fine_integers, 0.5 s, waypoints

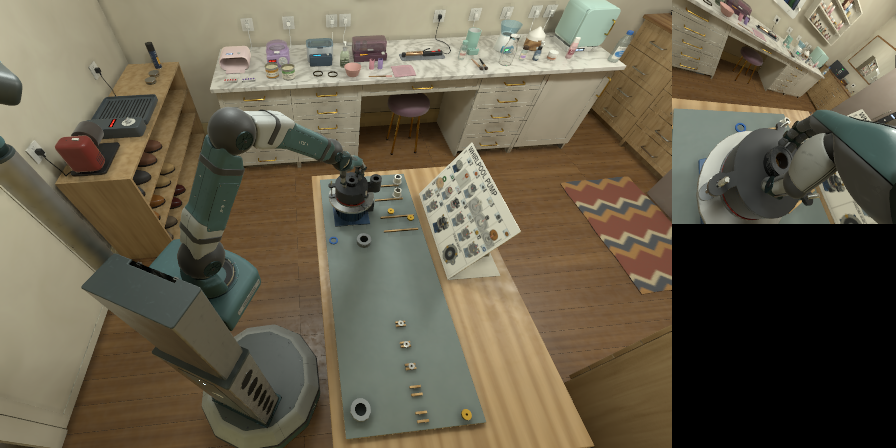R 595 -217 1073, 1 0 -100, 92 -40 1, 51, tips 15 14 125, 21 79 125, 4 80 126. Base. Camera -245 -501 1921, 58 24 -78, 37 -93 0
59528,-21666,107252,26196,17199,52,5070,1526,1388,12453,2121,7939,12550,431,7976,12554,0,0,0

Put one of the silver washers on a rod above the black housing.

59432,-21742,109482,26201,17165,15,5046,1543,1401,12455,2121,8001,12547,446,8007,12551,-1,0,-5
